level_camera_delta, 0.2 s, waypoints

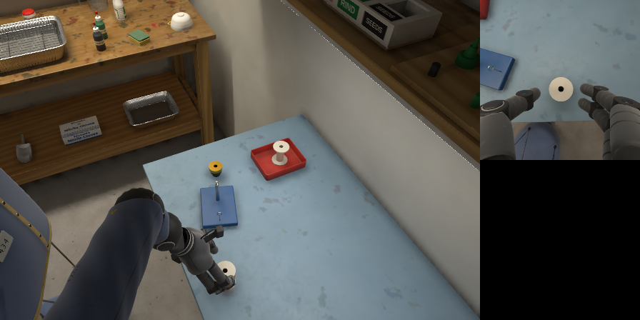R -48 904 453, 38 91 18, 35 4 -94, 71, tips 0 -48 177, 15 46 178, -15 46 178. Base. Camera 1017, 1 74 67, 100 -1 0

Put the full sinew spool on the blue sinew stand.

R512564504500500500496t500501500i500497500m500499500 B500500500
